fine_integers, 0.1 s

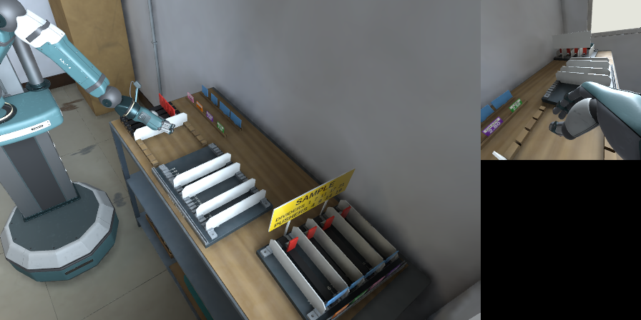R 402 523 117, -15 72 -68, 99 11 -10, 14, tips 15 32 124, 24 61 126, 6 62 125. Base. Camera 1325 126 948, -53 45 -72, 58 81 7
40200,52331,11711,-16389,-17555,-6007,1448,1505,3214,12437,2364,6124,12570,647,6201,12535,0,0,0

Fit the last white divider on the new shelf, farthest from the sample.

40196,52339,11710,-16391,-17556,-6011,1487,1497,3228,12436,2366,6119,12571,639,6261,12533,-1015,0,1
